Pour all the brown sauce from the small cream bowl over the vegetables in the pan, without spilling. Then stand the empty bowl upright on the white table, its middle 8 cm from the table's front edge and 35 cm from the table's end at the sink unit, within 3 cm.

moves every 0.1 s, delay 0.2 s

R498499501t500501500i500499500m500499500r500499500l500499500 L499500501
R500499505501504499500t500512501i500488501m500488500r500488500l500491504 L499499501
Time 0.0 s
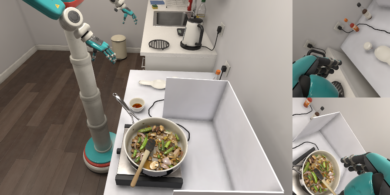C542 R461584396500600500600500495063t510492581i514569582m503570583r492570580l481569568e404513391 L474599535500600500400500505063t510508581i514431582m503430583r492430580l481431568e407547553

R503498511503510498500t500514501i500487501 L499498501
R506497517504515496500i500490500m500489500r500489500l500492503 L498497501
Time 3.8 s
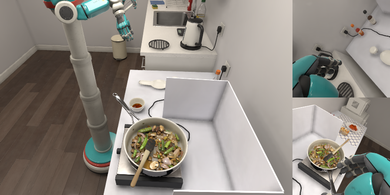C542 R483580443547588505496508400039t510506582i514556583m503555583r492556580l481557572e418556440 L473576535500600500400500505063t510508581i514431582m503430583r492430580l481431568e407540560

R499501499 L499501499
R498504499e501505500 L498504499e501505500
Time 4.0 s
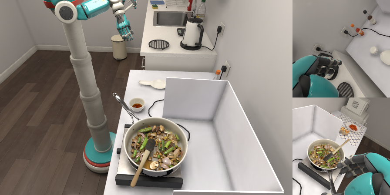C542 R483580443547588505496508400039t510506582i514556583m503555583r492556580l481557572e418556440 L473576535500600500400500505063t510508581i514431582m503430583r492430580l481431568e407540560

R498508499e501509500 L498508499e501510500
R498512499e502513500 L498511499e501514500
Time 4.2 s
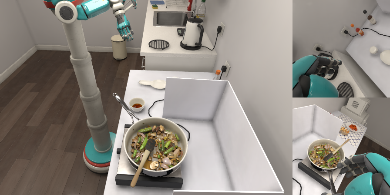C542 R483581443547588505496508400039t510506582i514556583m503555583r492556580l481557572e418556440 L474577536500600500400500505063t510508581i514431582m503430583r492430580l481431568e407541560

R499515499e502515500 L499514499e501516499
R499518498e501518500 L499517499e501520499
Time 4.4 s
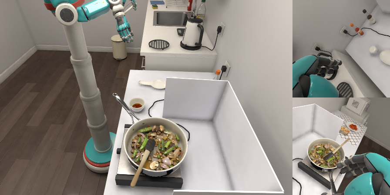C542 R483583443547588505496508400039t510506582i514556583m503555583r492556580l481557572e418558440 L473579536500600500400500505063t510508581i514431582m503430583r492430580l481431568e407542560

R499520498e501520500 L499521499e501522499
R498523499e501521501 L498524498e500523499
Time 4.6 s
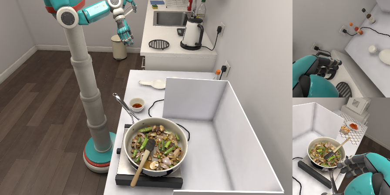C542 R483587443547588505496508400039t510506582i514556583m503555583r492556580l481557572e418561440 L473582536500600500400500505063t510508581i514431582m503430583r492430580l481431568e407546560

R498526499e500521501 L498526498e500524498
R498525499e500521501 L498524499e500523498
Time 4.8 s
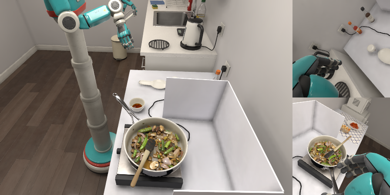C542 R483591443547588505496508400039t510506582i514556583m503555583r492556580l481557572e418566440 L474587536500600500400500505063t510508581i514431582m503430583r492430580l481431568e407550560

R499522499e501521500 L498521499e501522499
R499520499e502521500 L499519499e501522500
